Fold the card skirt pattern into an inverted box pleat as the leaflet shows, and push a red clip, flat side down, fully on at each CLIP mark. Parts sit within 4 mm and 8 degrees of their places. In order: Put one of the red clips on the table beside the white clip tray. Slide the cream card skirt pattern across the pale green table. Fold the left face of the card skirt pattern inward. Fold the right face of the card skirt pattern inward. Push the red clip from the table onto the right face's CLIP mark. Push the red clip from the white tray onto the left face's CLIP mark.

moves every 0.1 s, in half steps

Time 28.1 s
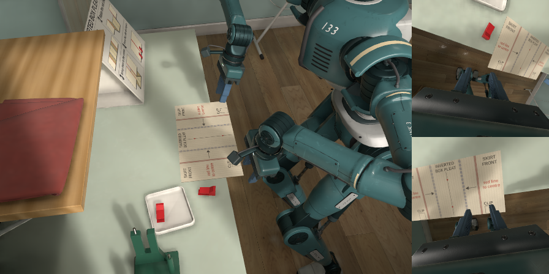C544 R504697499472595489482506598040e516628579 L519695413478593529479466592040e587635346

R523506508465502487500 L496518518525490516500
R520508503463502487500 L498518517526490513500
R520508503461504488500 L499516519526488513500
R521506504460506490500 L499516519525488516500
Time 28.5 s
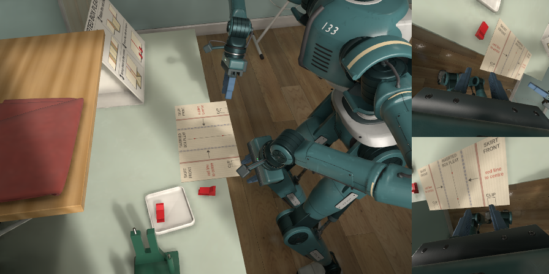C544 R508698500480591464485533593040e528634594 L519699417466583544477447582040e594635346

R519506505460508490500 L501514518527488515500
R519506505460510490500 L503512517526490513500
R519506505460512490500 L505512518526490513500
R519506505461512492500 L505512518526490513500
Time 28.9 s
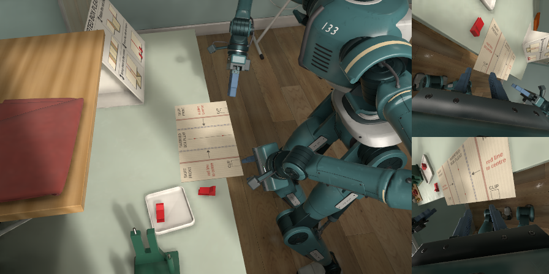C544 R512699502482578440494560580040e543639605 L519702421454569555477431568040e599635346

R518504508459514493500 L508510518526490513500
R518504511459516496500 L510508517527490515500
R518504511461516497500 L510508517527488515500
R519504510462514498500 L512506516526490513500
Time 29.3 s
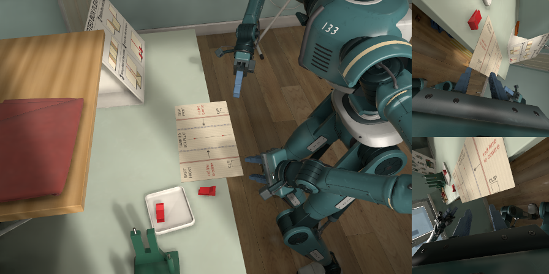C544 R516701504477558422504581559040e557640611 L522704425443552563480416551040e600635346

R514506513466516501500e523488508 L514504517525492511500e496506500
R511506515469518502500e509486504 L516502516525494511500e488512500
R514504513470516503500 L516504516525494511500
R520504514468516504500 L516502516526494513500
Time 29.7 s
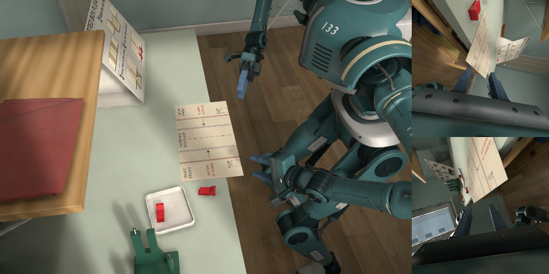C544 R520702507466538414508592537040e561639612 L525705428435535568486407534040e597637346

R518506520471518505500 L519500517526494513500
R517506518473518509500e506522499 L520500516526494513500
R517506518474518510500e500528496 L521498513525494511500
R516506521474520510500e493532492 L521496513525494511500
